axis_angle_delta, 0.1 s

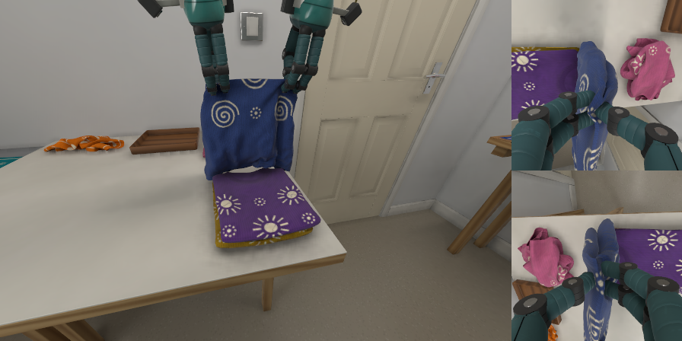R 574 -168 1037, 27 11 -96, -96 0 -27, 3, tips 0 -9 143, 12 11 145, -12 11 146. L 580 -28 1037, 28 -9 -96, 96 1 28, 0, tips 0 7 142, 12 -9 146, -12 -7 145. Base. Head -12 30. Camera 197 -19 1069, 85 -18 -50, -21 -98 0

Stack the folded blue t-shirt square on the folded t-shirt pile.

right position: -1.5 0.0 -0.6; rotation: 0.46 -0.11 0.88 0.1; gripper: 0.0; thumb: 0.0 2.1 -1.2; index: 0.0 -1.9 -0.9; middle: 0.0 -1.9 -0.8
left position: -1.5 -0.1 -0.7; rotation: -0.34 -0.93 -0.15 0.4; thumb: 0.0 -1.9 -1.2; index: 0.0 1.9 -0.9; middle: 0.0 1.6 -0.8
base: 0.0 0.0 0.0
